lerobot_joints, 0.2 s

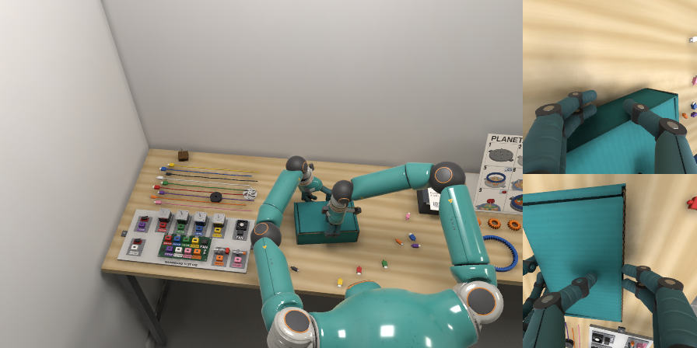R joints 127 36 -111 95 -71 53 83, 488 8 90, 15 8 -99, -98 12 -14, 34, tips 0 -27 145, 12 25 146, -12 24 146. L joints 91 25 -56 44 -88 78 -79, 630 1 58, 1 -42 -91, -38 -84 38, 37, tips 0 27 145, 12 -26 146, -12 -26 147. Torso joints 459. Base. Camera -353 339 1406, 65 -8 -76, -16 -99 -3
{"right_j1.pos": 127.0, "right_j2.pos": 35.8, "right_j3.pos": -111.0, "right_j4.pos": 95.0, "right_j5.pos": -71.2, "right_j6.pos": 53.4, "right_j7.pos": 82.6, "right_grip.pos": 27, "right_thumb_x.pos": 0.0, "right_thumb_y.pos": -26.9, "right_thumb_z.pos": 145.0, "right_index_x.pos": 11.5, "right_index_y.pos": 24.9, "right_index_z.pos": 146.2, "right_middle_x.pos": -11.5, "right_middle_y.pos": 24.4, "right_middle_z.pos": 146.5, "left_j1.pos": 90.9, "left_j2.pos": 24.8, "left_j3.pos": -56.1, "left_j4.pos": 44.3, "left_j5.pos": -88.3, "left_j6.pos": 77.9, "left_j7.pos": -78.7, "left_grip.pos": 29, "left_thumb_x.pos": 0.0, "left_thumb_y.pos": 27.4, "left_thumb_z.pos": 145.0, "left_index_x.pos": 11.5, "left_index_y.pos": -26.2, "left_index_z.pos": 146.4, "left_middle_x.pos": -11.5, "left_middle_y.pos": -26.5, "left_middle_z.pos": 147.0, "t1.pos": 459.5, "forward.pos": 0.0, "left.pos": 0.0, "turn_left.pos": 0.0}

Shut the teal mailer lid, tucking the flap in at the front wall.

{"right_j1.pos": 123.8, "right_j2.pos": 35.3, "right_j3.pos": -108.7, "right_j4.pos": 90.3, "right_j5.pos": -65.9, "right_j6.pos": 57.1, "right_j7.pos": 76.0, "right_grip.pos": 19, "right_thumb_x.pos": 0.0, "right_thumb_y.pos": -20.7, "right_thumb_z.pos": 143.7, "right_index_x.pos": 11.5, "right_index_y.pos": 20.8, "right_index_z.pos": 145.2, "right_middle_x.pos": -11.5, "right_middle_y.pos": 20.3, "right_middle_z.pos": 144.9, "left_j1.pos": 91.0, "left_j2.pos": 24.9, "left_j3.pos": -56.1, "left_j4.pos": 44.5, "left_j5.pos": -88.3, "left_j6.pos": 77.9, "left_j7.pos": -78.7, "left_grip.pos": 29, "left_thumb_x.pos": 0.0, "left_thumb_y.pos": 27.4, "left_thumb_z.pos": 145.0, "left_index_x.pos": 11.5, "left_index_y.pos": -26.8, "left_index_z.pos": 146.5, "left_middle_x.pos": -11.5, "left_middle_y.pos": -26.4, "left_middle_z.pos": 147.1, "t1.pos": 459.2, "forward.pos": 0.0, "left.pos": 0.1, "turn_left.pos": 0.0}
